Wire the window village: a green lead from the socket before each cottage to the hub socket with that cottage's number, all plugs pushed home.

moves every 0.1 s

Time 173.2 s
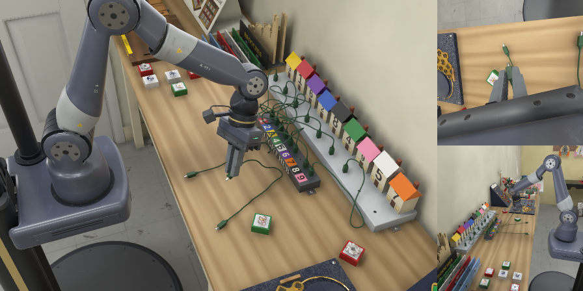C545 R509721448486593465441520578011e450615462

R524490518508505483500
R526494520508505483500
R528497521508505483500
R529499522509504483500
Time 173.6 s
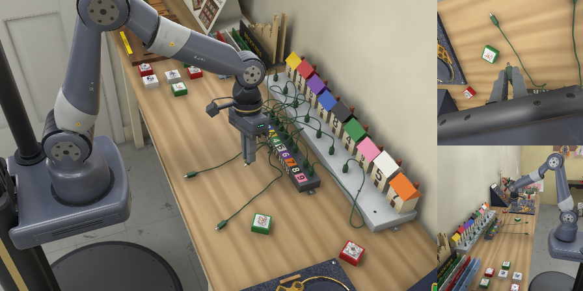C545 R520718457507597476454524585011e446614462

R529500521509504483500
R530500521510505483500
R530500522510505484500
R529500522510504484500
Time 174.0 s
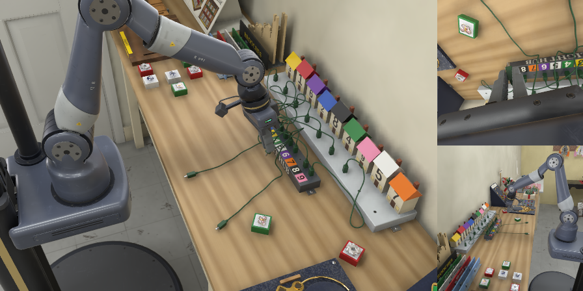C545 R533718466530595489466522591011e447614463

R529500522511504484500
R529500521511504484500
R528501520511504485500
R526504520511504485500
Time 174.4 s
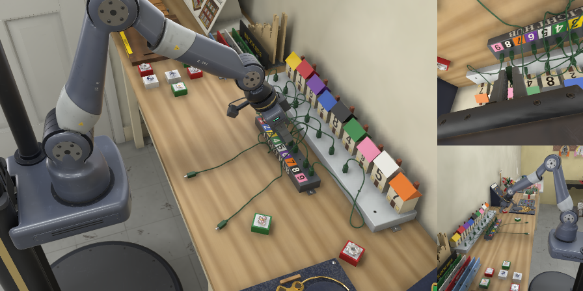C545 R546718476550586501476513596011e450616464

R525507518512504485500
R520510514511503486500
R513513508509502489500
R506511504506501493500
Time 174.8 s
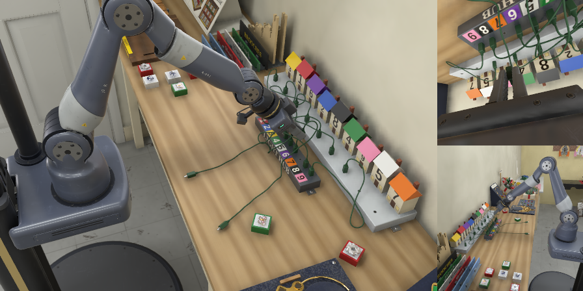C545 R555722482566574511482502598011e456619466

R502505500
hold
hold
hold
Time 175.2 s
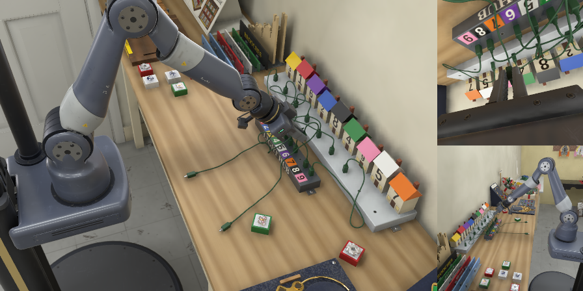C545 R555724482568572512483500599011e458620466

R499507505500499500500
R498516509
R499525506500499500500
R499529502
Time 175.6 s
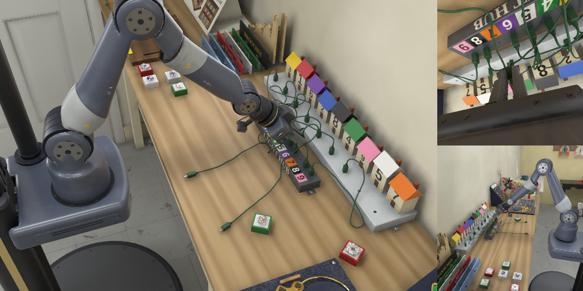C545 R555730485568572513482500598011e462623467

R499528500
R499523499
R500513495500501500500
R499507492
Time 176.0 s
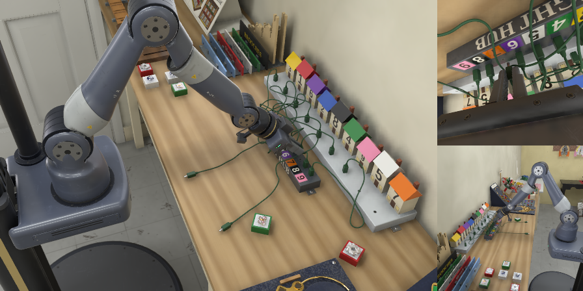C545 R555739484569572513482500598010e468627468

R501504494500501501500
R500501497
R500504499
R500509499
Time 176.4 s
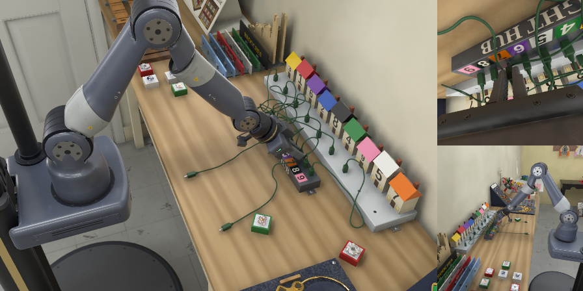C545 R555741483568572512483500599011e469628468

R500513499500500501500
R499515499499500502500
R499513499
hold
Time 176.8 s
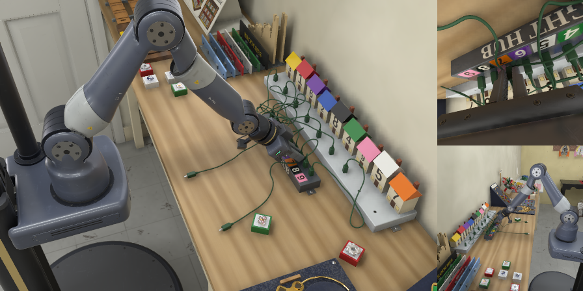C545 R555742483569571512483500599011e471629468

hold
R499501499
R499490499500500502500
R498483499
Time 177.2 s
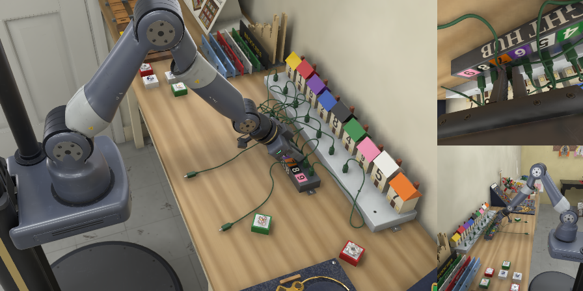C545 R556742483568573512483500599011e469628468

R496478499
R491483499
R488488500
R487493499
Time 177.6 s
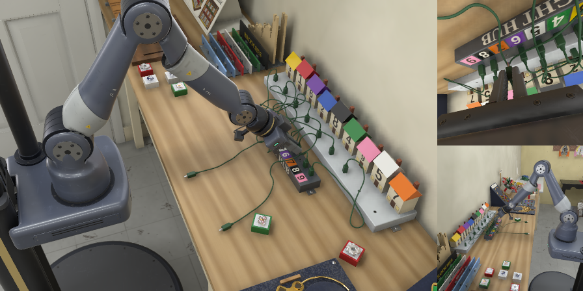C545 R552734483568572512483499599011e463624467

R488497499
R492499499
hold
hold
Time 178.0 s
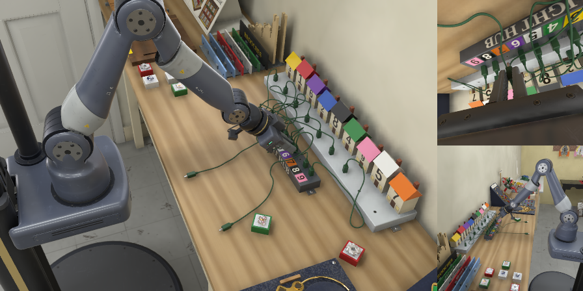C545 R549734482568572512483500599011e461622467

R499500500
hold
hold
R498502501500499500500
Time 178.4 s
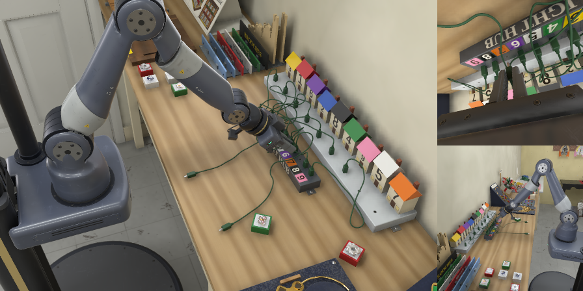C545 R549734482568572512483500599011e461622467

R497505502
R498511502
R500516501
R501513500
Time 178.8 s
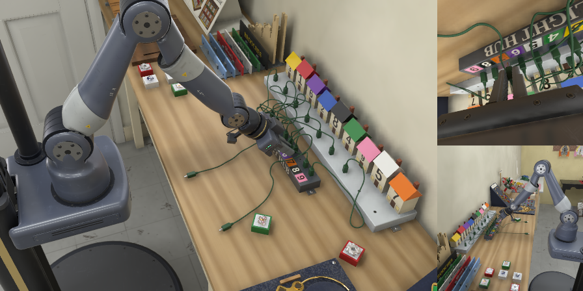C545 R549739483568572513482500598011e464624468

R502506499
R506501498
R511500498
R514500499500501500500
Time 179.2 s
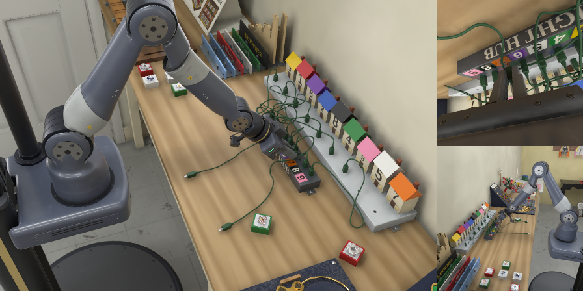C545 R552740483568572513482500598011e467626468

R515499499
R515499498
R515499498
R515499498500501500500
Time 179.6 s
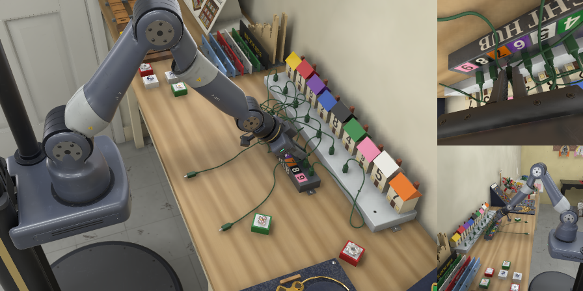C545 R558740483568572512483500599011e470629468

R513499498
R503498499
R492497500
R484497501500499499500
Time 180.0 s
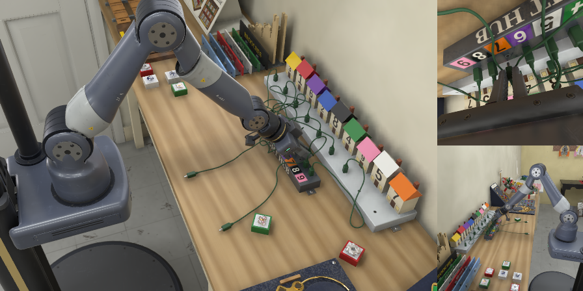C545 R560740482568572512484500599011e470629468

R481499501
R487499500
R496502499
R501506500500500501500
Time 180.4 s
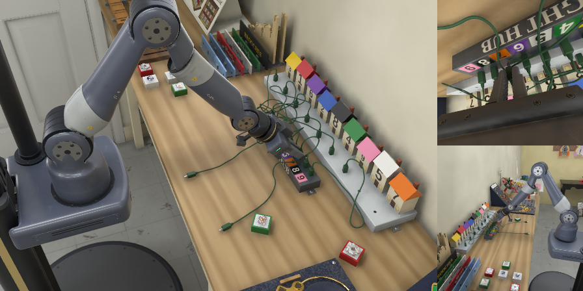C545 R555740483569572512483500599010e468627468

R501510500
R500513500500500501500
R499515499500500502500
R499512499
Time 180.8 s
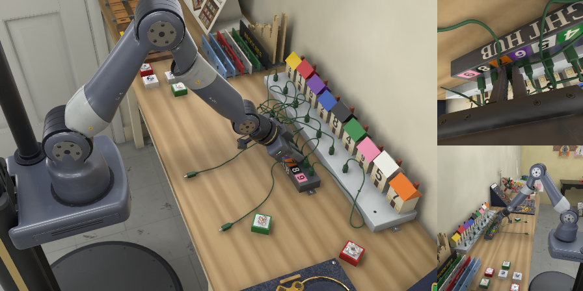C545 R556743483569572512483500599011e471629468

R499511499499500503500
hold
hold
R499505499500500502500
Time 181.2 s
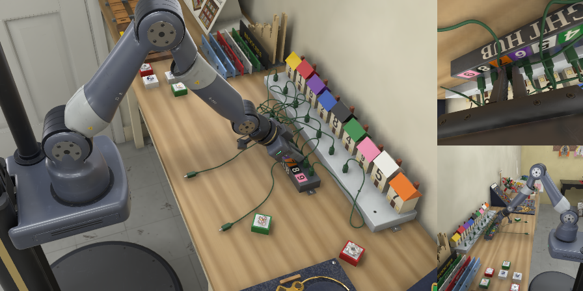C545 R556743483569572512483500598011e471629468

R499500499500500501510
R499499500500500501508
hold
hold
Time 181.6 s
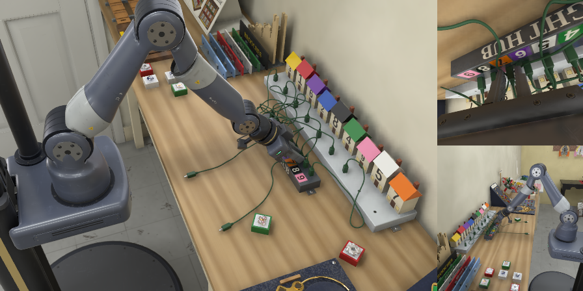C545 R556743483568572512483500598018e470629468

hold
hold
R493487498500500501500
R486475498499500502500
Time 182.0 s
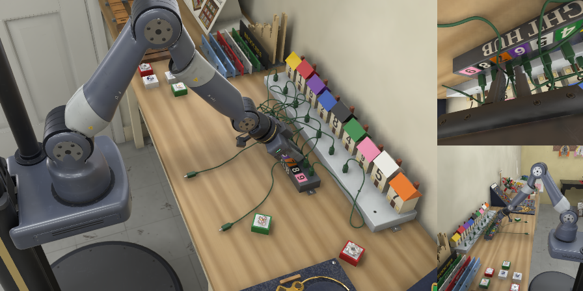C545 R554739482568573512483500598019e469628468

R486469498498499504500
R489471497496499507500
R491472497495499508500
R490472495495499510500
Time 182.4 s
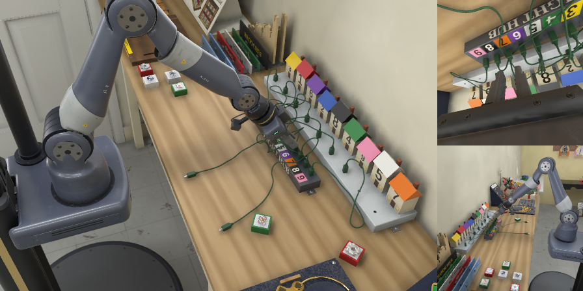C545 R549727481559580508481504598019e457620466

R487470491494498514503
R483474484493497516500
R480481476492496516500
R478489470492496517500
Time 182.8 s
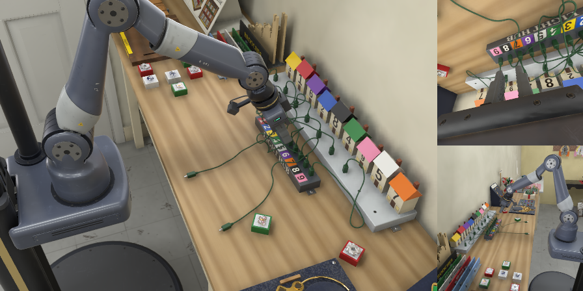C545 R542717473539592501474509596022e450616464

R476495465493496517500
R475499463493496517500
R474499462493496517500
R475500462494497517500
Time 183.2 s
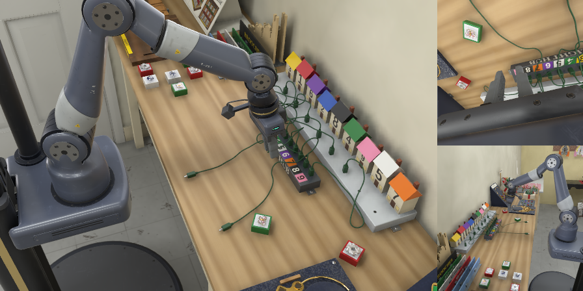C545 R531716458515599494466511593022e449615460

R475500462494497517500
R476503464494496518500
R477507467494496518500
R480513471495496517500
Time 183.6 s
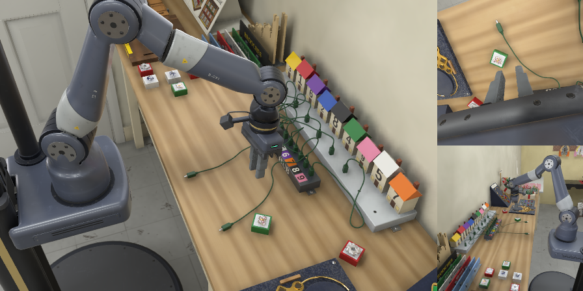C545 R521718443490598486458509590022e453617456

R483519477495496517500
R486526482495496518500
R489533488495496518500
R492533492496497515500
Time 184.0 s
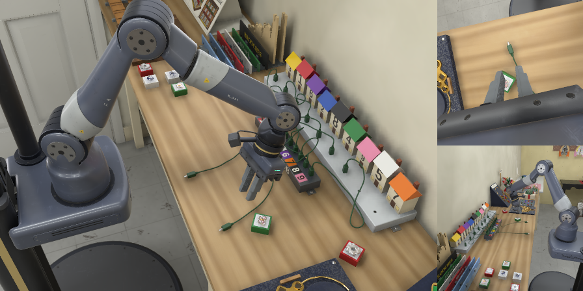C545 R516730436466591478451503587022e466625454

R494528496497498512500
R496517498499499507500
hold
hold
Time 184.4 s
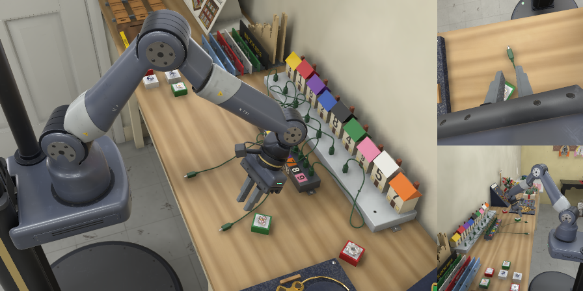C545 R515736435458588476449500586022e474631454

hold
R499500500
hold
R499500501
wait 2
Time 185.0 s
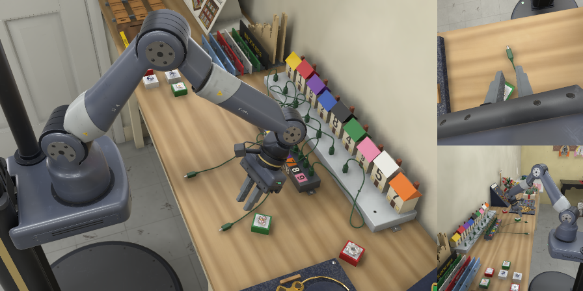C545 R515736435459588476449500586022e474631454

R499501499499500501500
R495505497497499503500
R490509495496499507500
R486513493494499510500
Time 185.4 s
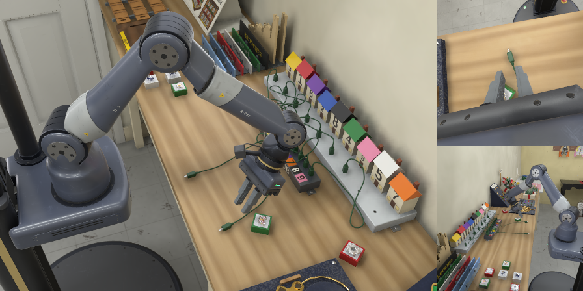C545 R513739434454584472449500586022e476633454

R484516492492498512500
R484517493493498511500
R487515494495499509500
R491513496496500506500
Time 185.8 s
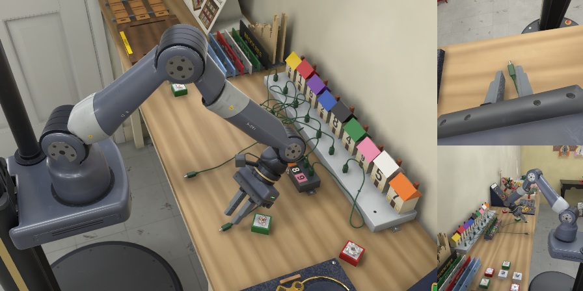C545 R506746431442573463447500585022e483641455

R493512497497500504500
R495512498
R497511498500499501500
R498507499
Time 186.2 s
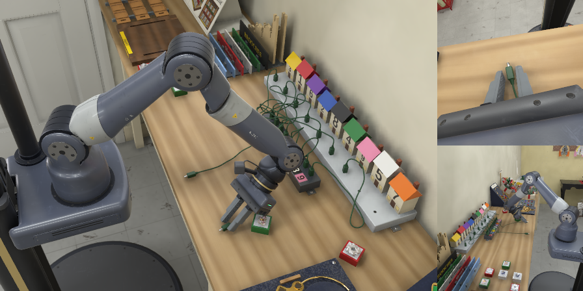C545 R504751430439569461446500584022e486645455

R499502499500500500500
hold
hold
R499502499500500499478
hold
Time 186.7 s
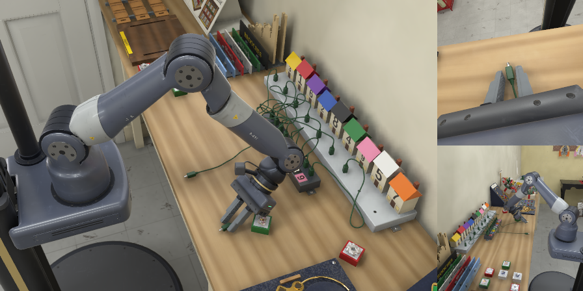C545 R504751430439569461446500584020e486645455

hold
hold
hold
hold
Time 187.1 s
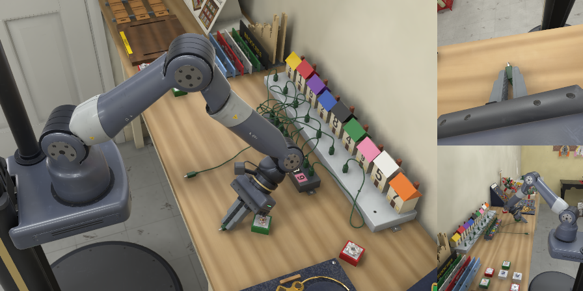C545 R504751430439569461446500584011e486645455

R500494499
R502480499500500498500
R508466503500501494500
R517461509500502488500
